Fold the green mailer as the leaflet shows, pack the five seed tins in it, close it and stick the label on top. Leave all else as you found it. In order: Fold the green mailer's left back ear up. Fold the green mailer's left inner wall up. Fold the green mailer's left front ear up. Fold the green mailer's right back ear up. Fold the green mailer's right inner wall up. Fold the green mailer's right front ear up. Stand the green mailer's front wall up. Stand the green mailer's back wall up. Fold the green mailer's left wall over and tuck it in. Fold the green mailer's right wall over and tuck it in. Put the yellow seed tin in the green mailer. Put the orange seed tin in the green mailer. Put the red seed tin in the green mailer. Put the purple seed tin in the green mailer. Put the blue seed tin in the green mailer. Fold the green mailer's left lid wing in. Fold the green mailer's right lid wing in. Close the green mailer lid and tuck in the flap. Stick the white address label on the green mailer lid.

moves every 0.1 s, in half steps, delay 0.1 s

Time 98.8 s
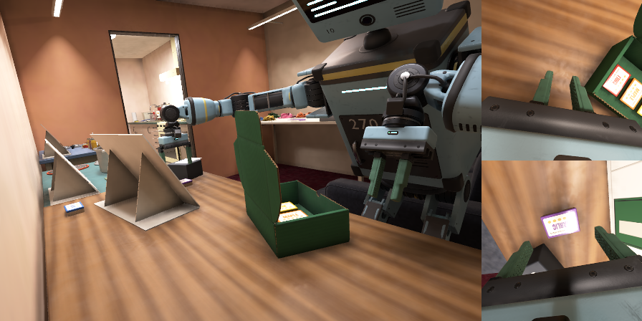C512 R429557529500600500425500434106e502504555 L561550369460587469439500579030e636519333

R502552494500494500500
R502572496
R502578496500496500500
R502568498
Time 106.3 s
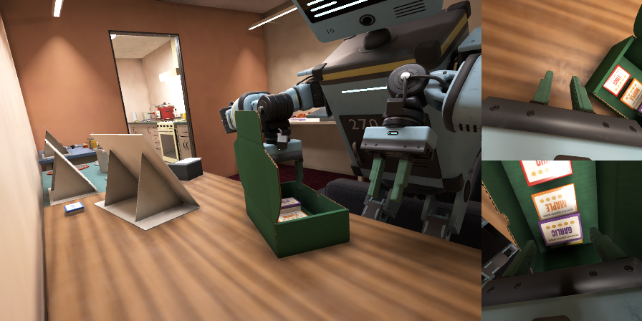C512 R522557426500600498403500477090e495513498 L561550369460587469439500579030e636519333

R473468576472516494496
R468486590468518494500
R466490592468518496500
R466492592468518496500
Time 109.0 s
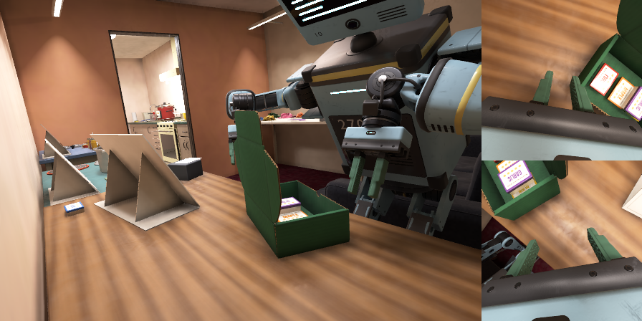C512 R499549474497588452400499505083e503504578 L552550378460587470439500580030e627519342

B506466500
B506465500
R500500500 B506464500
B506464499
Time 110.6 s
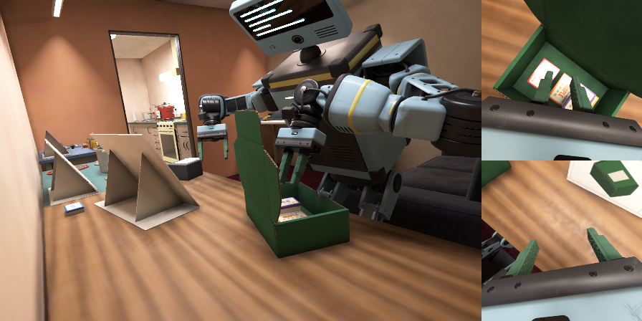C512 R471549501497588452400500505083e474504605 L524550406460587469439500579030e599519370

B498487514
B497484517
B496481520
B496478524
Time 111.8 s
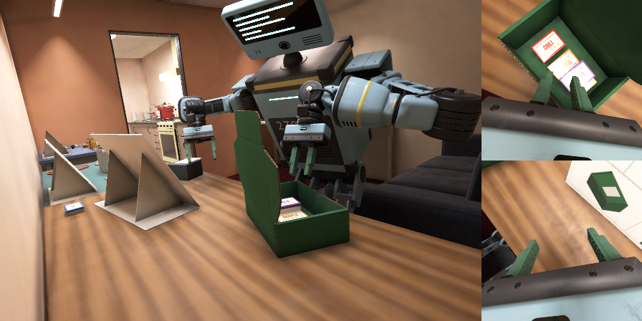C512 R459549501509588453402500481083e440505603 L535549422469586461422500562030e615519402

B494462542
B494461542
B494461543
B494461543
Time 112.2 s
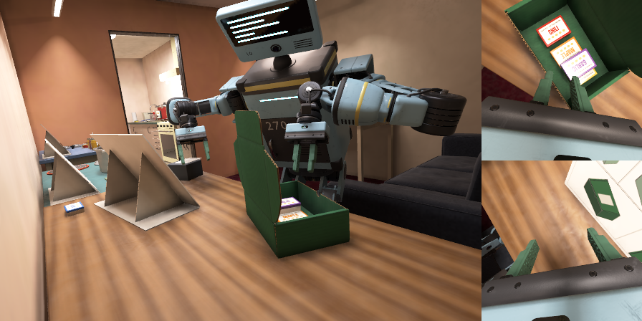C512 R454549500515588454405500468083e422505598 L538550431474587457414500552030e621519421

B494462542
B493462541
B494464539
B494465538
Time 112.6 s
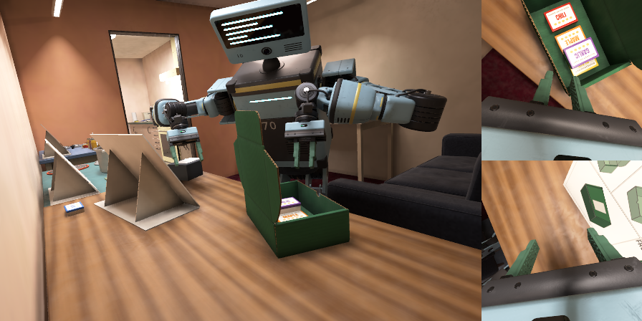C512 R448549497521588457411500455083e400505589 L541549441481586454408500539030e624519446

B494466536
B495468534
B495471532
B495474530
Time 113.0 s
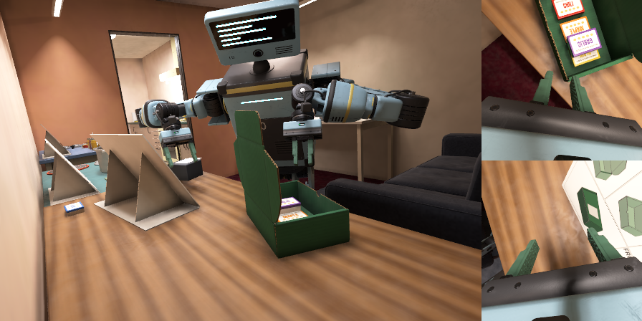C512 R443549495526588459416500446083e386505582 L542549449486586452404500529030e624519463

B496476526
B497479523
B497482519
B497485516
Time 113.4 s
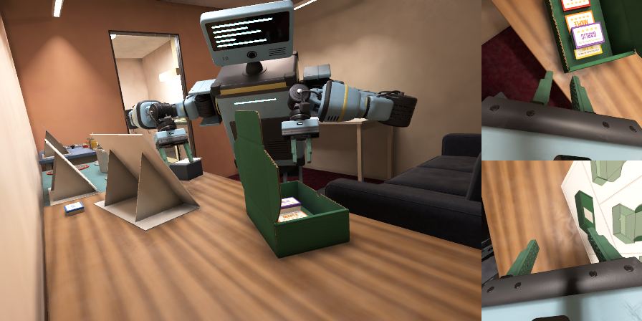C512 R441549493528588461419500441083e379505577 L542549454489587451403500523030e624519472

B497489512
B498492509
B499496505
hold
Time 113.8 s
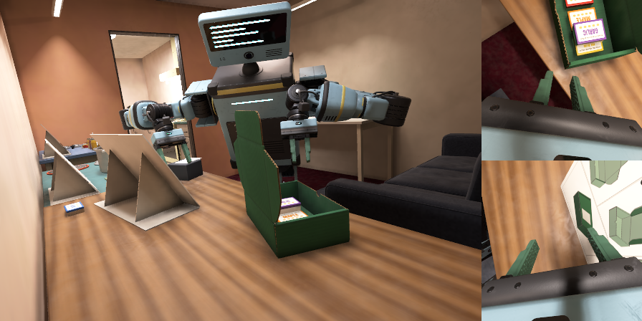C512 R439549493530588462422500438083e374505573 L543549456490587451402500519030e623519478

hold
hold
hold
hold
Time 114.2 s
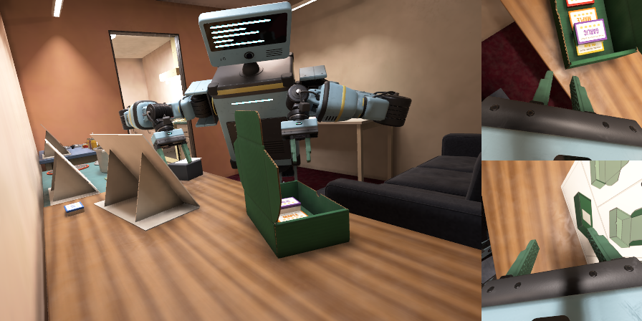C512 R440549492530588462422500438083e374505573 L543550456490587451402500520030e623519478

R472498524
R445498549
R428496566
R423496571
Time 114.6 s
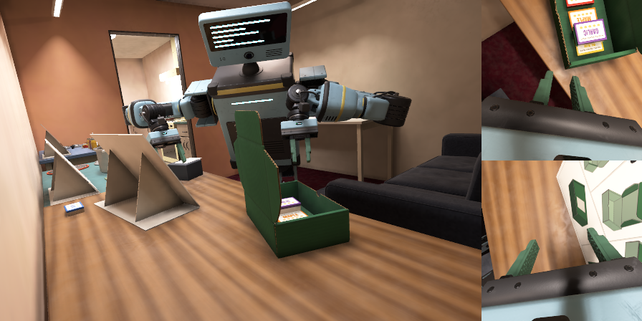C512 R432548499530587462421500438083e374500583 L543550456490587451402500520030e623519478

R421496573
R419498573e545446609
R419496571e548462595
R417496571
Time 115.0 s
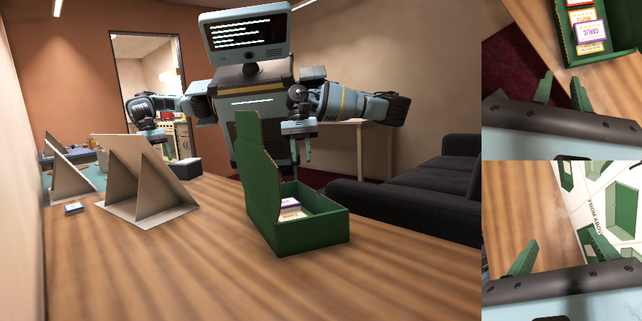C512 R414548515530587461421499438083e382486608 L543550456490587451402500520030e623519478

R417498573
R419498571
R416496567
R410496557500500498500e524506530
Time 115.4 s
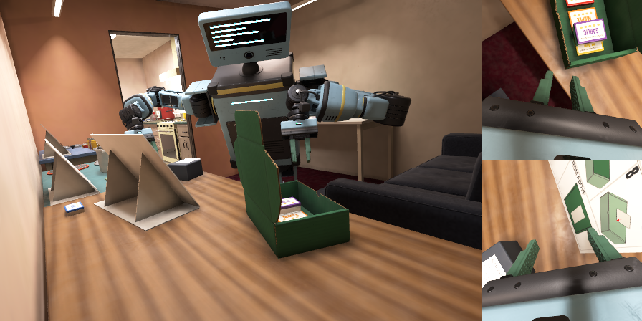C512 R394547533530587461421499438083e394480627 L543550456490587451402500520030e623519478

R402496530e498514500
R396498504e475520476
R397498476
R403500456
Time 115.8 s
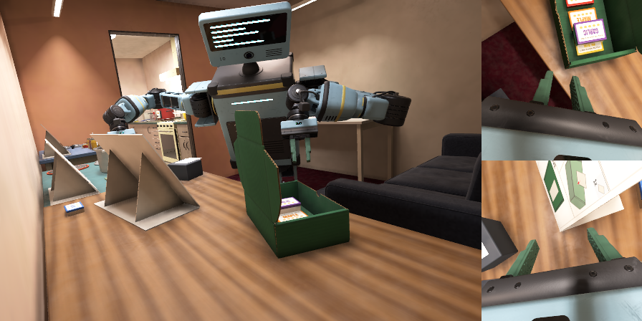C512 R375546536531587461421500438083e393483627 L543549456490586451402500520030e623519478

R405500442
R410502436
R421508425
R433518414
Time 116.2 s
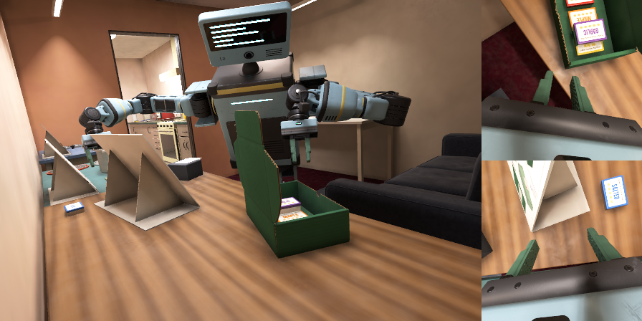C512 R353546522531587461421500438083e380491606 L543550456490587451402500519030e623519478

R450526403
R466530398
R477532394500502500500
R483534395
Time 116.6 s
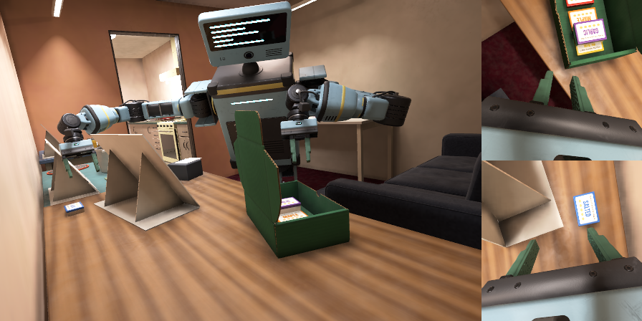C512 R344551504531587461422500438083e375497589 L543550456490587451402500519030e623519478

R484532403
R487528419
R493516449
hold
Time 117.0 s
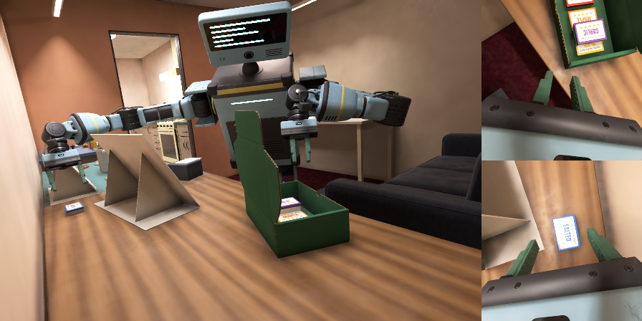C512 R341557485532586461421501438083e374505567 L543550456490587451402500519030e623519478

hold
R502500498
hold
hold
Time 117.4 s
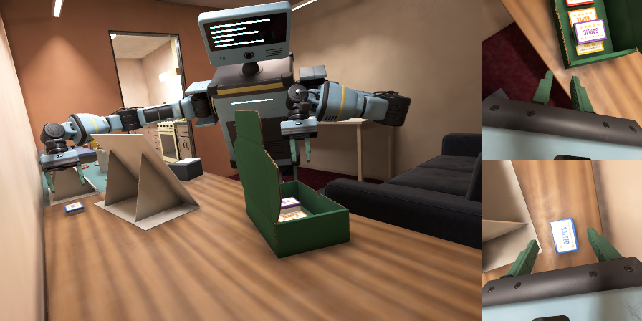C512 R341557485531587461421500439083e375506564 L543549456490587451402500520030e623519478

hold
R500500496
hold
hold
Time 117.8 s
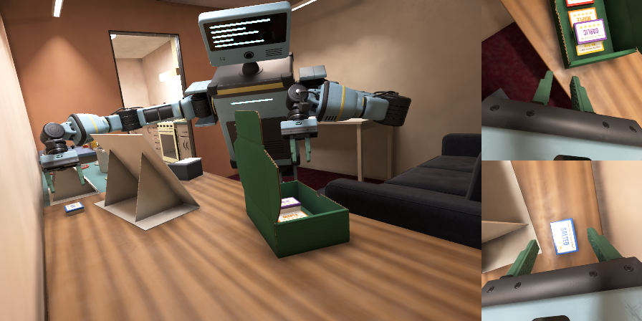C512 R341557484531587461421500439083e375506564 L543550456490587451402500519030e623519478

hold
R506524492
R511552485
R509570485e505518482
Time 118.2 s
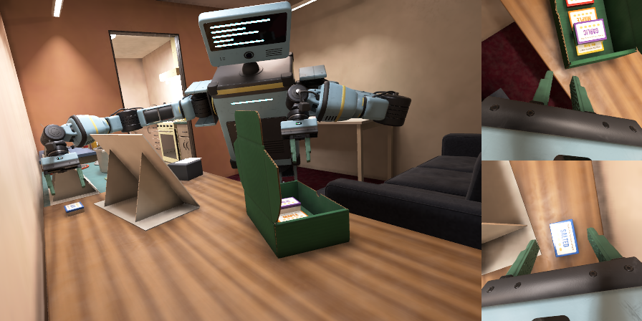C512 R342561483531587461421500439083e375507563 L543549456490587451402500519030e623519478

R503572490
R502562496
R502548500
R500526500
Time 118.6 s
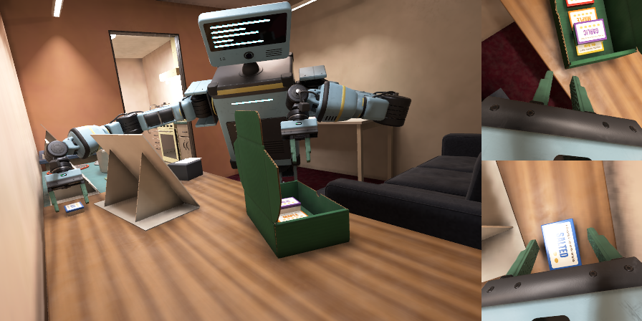C512 R343575481531587461421501439083e376511559 L543550456490587451402500519030e623519478

hold
hold
R500500502500500500460
R500500502500500500460
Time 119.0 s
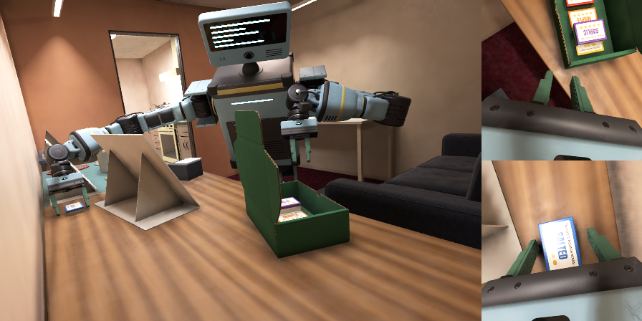C512 R343577481531587461421500439083e377513559 L543550456490587451402500519030e623519478

R500500500500500500460
R500500500500500500460
R500500500500500500490
R500500500500500500490
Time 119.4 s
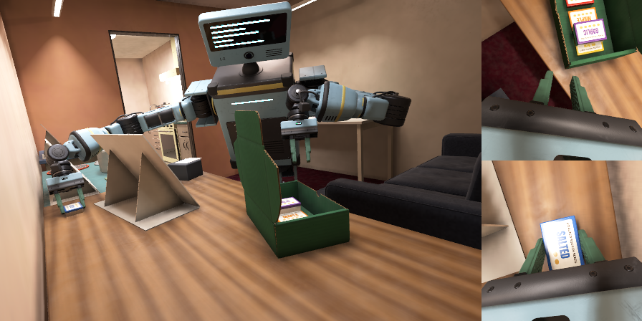C512 R343577481531587461421500439054e377513559 L543550456490587451402500520030e623519478

R500500500500500500490
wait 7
R500500502
hold
hold
hold
R500466500 L481500487510500499500
R500428500 L460500471522502495500
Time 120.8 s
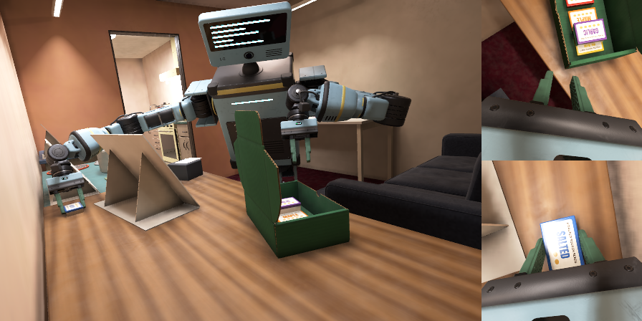C512 R343577481531587461421500439054e377513559 L543550456490587451402500519030e623519478

R498406500 L448498463528504494500
R500400500 L444500460530502494500
R504394502 L446498463528502496500e438472468
R508396504 L456498469524502496500e449468475
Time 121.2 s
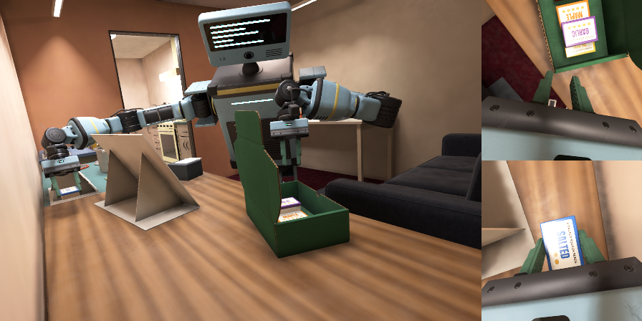C512 R343556481531587461421500439054e375505564 L531550448494596472402500521030e607516470

R512394505 L475498480e469480486
R512396507 L490500495504500500500
R512396507 L500500500
R512396507
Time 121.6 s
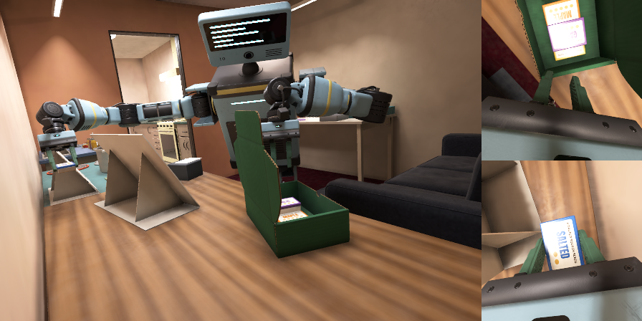C512 R345536483531587461421500439054e374500565 L526549444496598480402500522030e603513468

R514396507e500468492
R514398507e503466488
R519400511e505468488
R531408518500500500500
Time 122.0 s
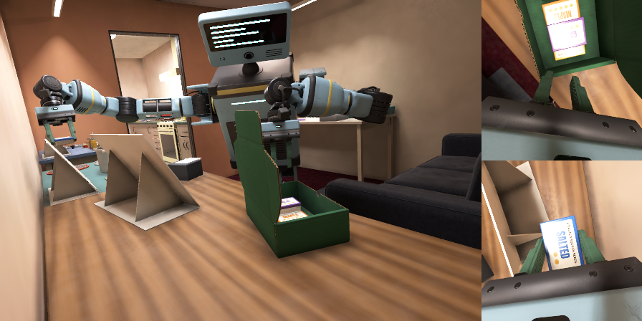C512 R348513485531587461421500439054e375494563 L526550444495598480402500522030e603514468

R554436533
R575468549
R585490557
R588498560
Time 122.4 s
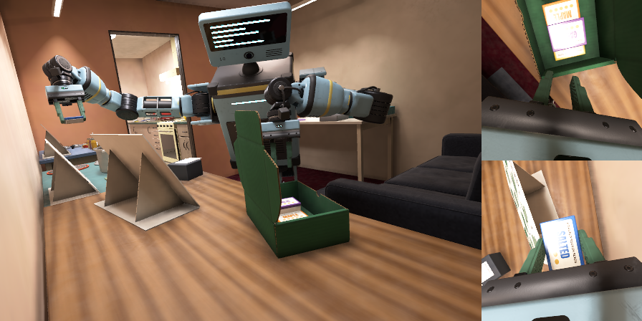C512 R361498493530587460421500439054e374492576 L526549444495598480402500522030e603514468

R591500558
R589504556
R585522553
R577542551
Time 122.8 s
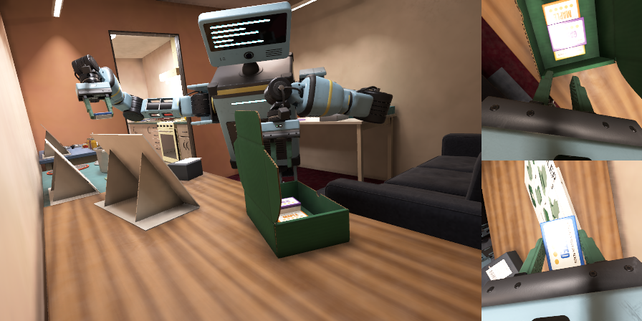C512 R378498504530587460421500439054e375494588 L526549444495598480402500522030e603514468

R560568540e519512575
R542590529e522514567
R535598522e522510560
R533598520e523504554
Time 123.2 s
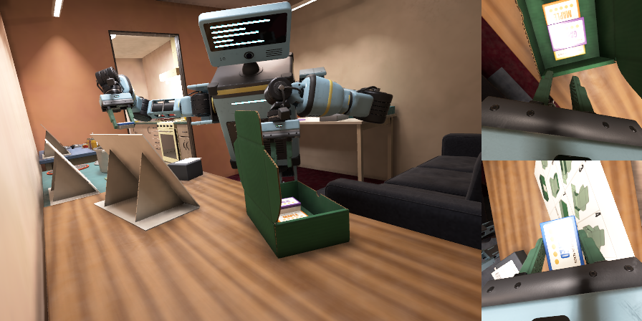C512 R392515513531587461421500439054e380497608 L526550444495598480402500522030e603514468

R529588520e521500545
R525574518e516504531
R513542511
R504514502
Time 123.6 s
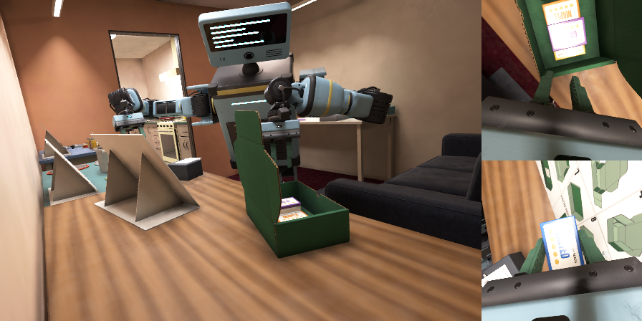C512 R398532516531587461421500439054e384497614 L526549444495598480402500522030e603514468

hold
R500500500
hold
B500501499
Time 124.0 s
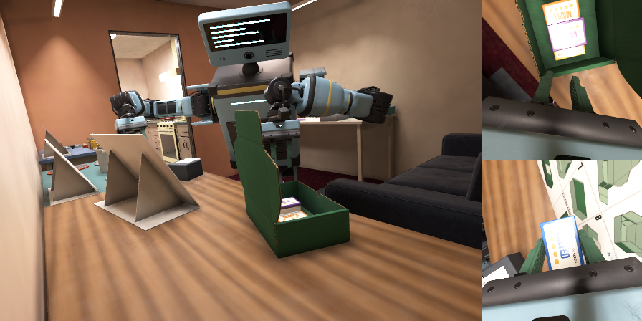C512 R398533517531587461421500439054e384497615 L526549444495598480402500522030e603514468

B501503498
B502506497
B503509496
B504511495
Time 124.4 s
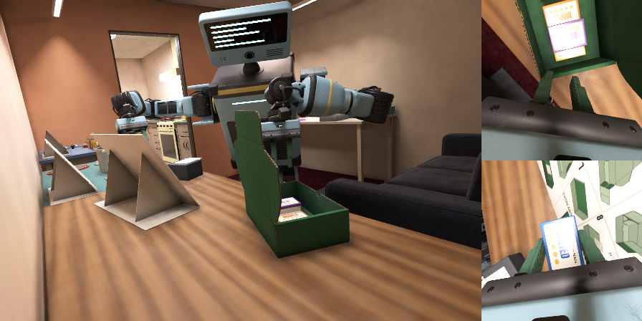C512 R399533517531587460421501439054e385497615 L527549444495598480403500522030e603514467

B505512493
B505514492
B506517491
B507519490
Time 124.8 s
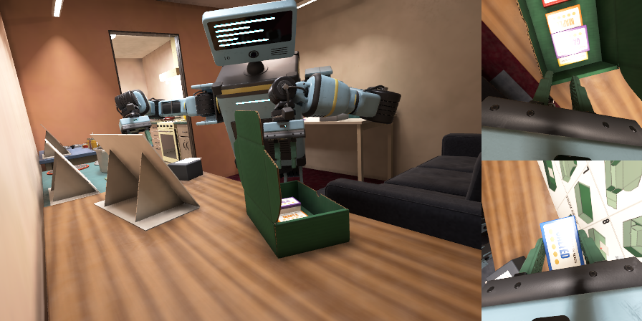C512 R403533516530587460419501441054e391497615 L529549440495598480403500525030e606514462

B508521488
B509523487
B509525487
B510526486
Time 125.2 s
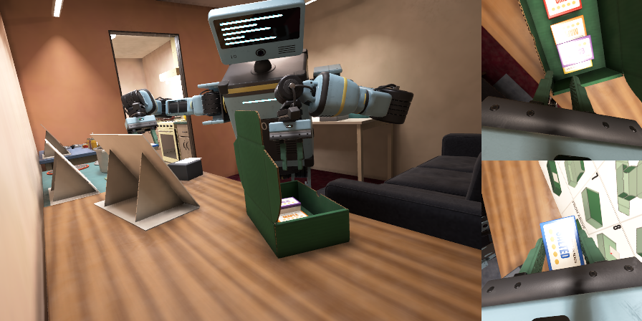C512 R409533515528587459417500444054e400497614 L533549434494598480404500528030e610514454

B510528485
B511530483
B512531483
B512532482
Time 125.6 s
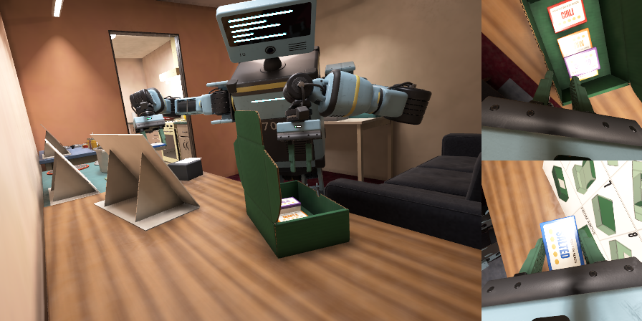C512 R417533513526587457415500448054e413497612 L537549427493598480405500533030e615514443

B513534482
B513535481
B514536480
B514537479
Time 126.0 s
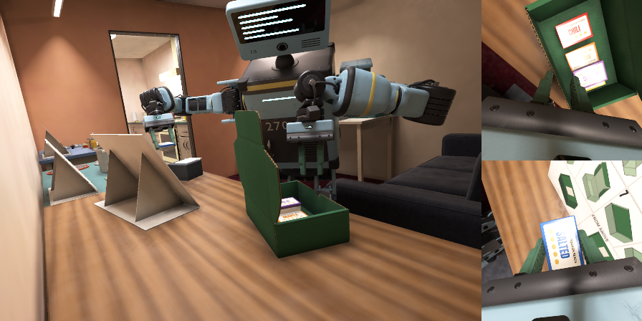C512 R427533510524587456412500453054e428497609 L542549417492598481407500538030e620514429

B514538479
B514539479
B515539479
B515539478
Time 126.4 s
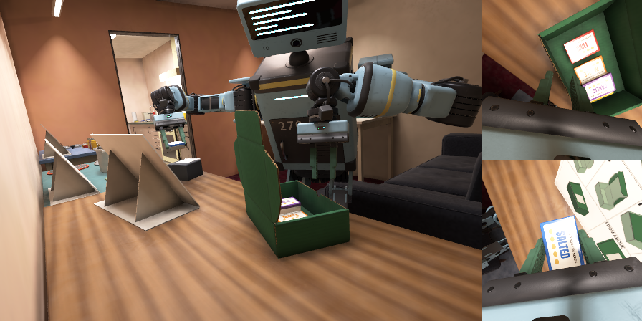C512 R439533506521587454409500459054e449497604 L547549405491598481410500545030e626514409

B515540478
B515540478
B515540478
B515540478
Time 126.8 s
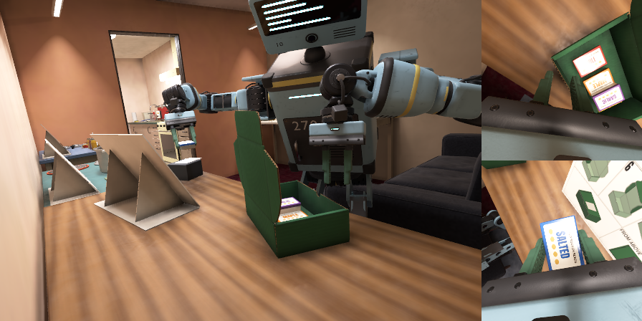C512 R449533502518587453406500465054e462497600 L550549394489598482413500550030e629514396

B515540479
B515539479
B515539479
B515538479
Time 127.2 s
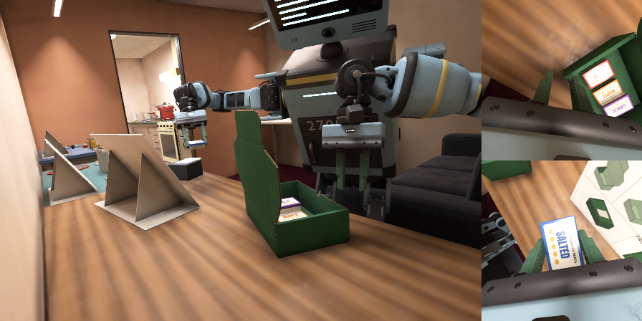C512 R459533496515587452404500471054e479497593 L553549382488598483417500555030e633514379

B514537479
B514536480
B513536481
B513535481
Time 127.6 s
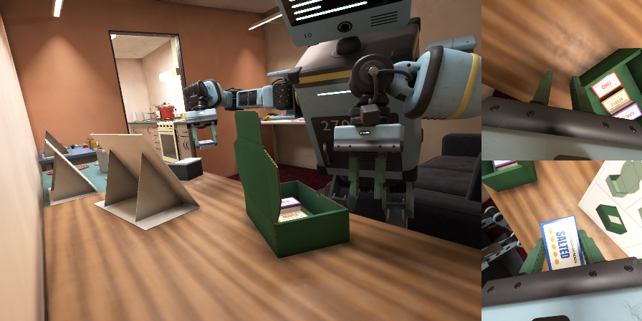C512 R469533490512587451402500478054e498497584 L555549370487598484421500561030e635514359

B512533482
B512532483
B512530483
B511529484
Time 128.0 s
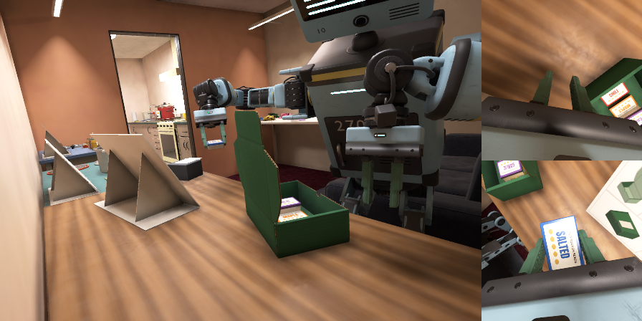C512 R476533485509587451402500482054e508497579 L557549361486598484424500565030e635514348

B510527485
B509525486
B509523487
B508521489
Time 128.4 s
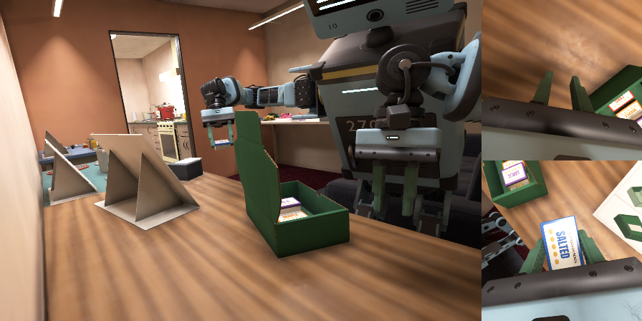C512 R483533480507587450401500487054e521497571 L557549352486598485427500568030e635514333

B507520490
B506518490
B506516491
B505513493
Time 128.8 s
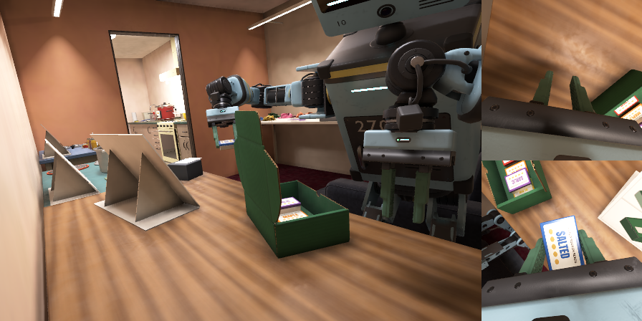C512 R487533476505587450400500490054e526497568 L557549347485598485429500570030e635514327

B504511494
B503509495
B502506496
B501504498
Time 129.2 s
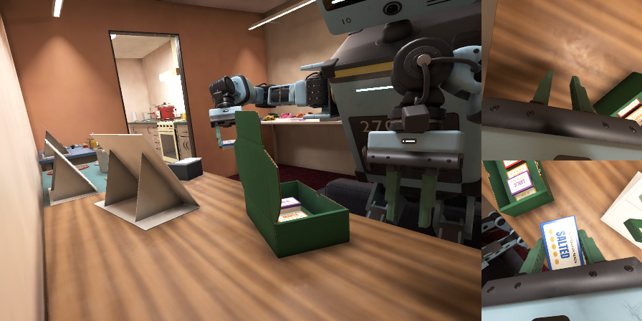C512 R489533474504587450400500492054e531497564 L557549344485598486430500572030e634514322

hold
B500503495
B498508483
B495514469
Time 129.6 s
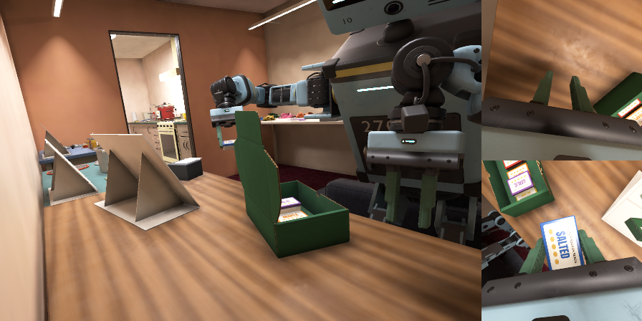C512 R491534476504587450400501494054e535497565 L556549344485598486432500573030e633514320

B492521456
B491526446
B490530437
B490533431
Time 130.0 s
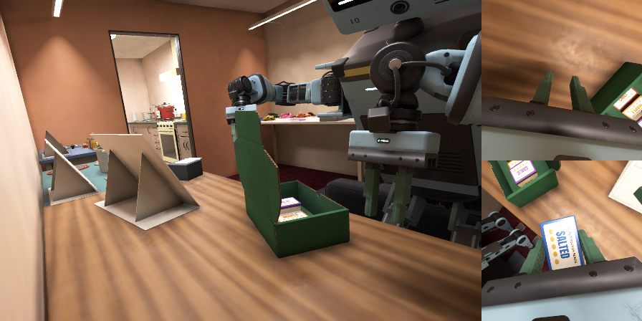C512 R503533490497587450400500507054e554497571 L550549350483598488442500581030e625514317

B489535426
B489535426
B489534428
B490532434
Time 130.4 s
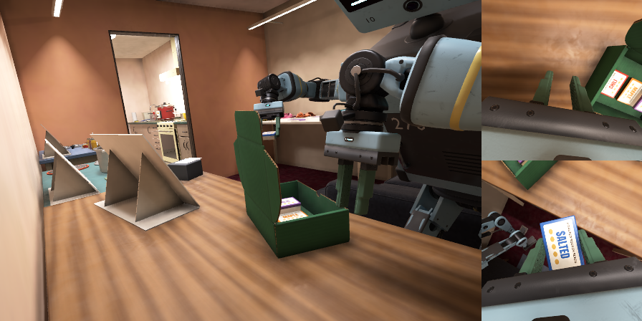C512 R527533508486587452404500529054e594497576 L542549361481598492461500592030e608514313

B491528441
B493523450
B494518461
B496512475
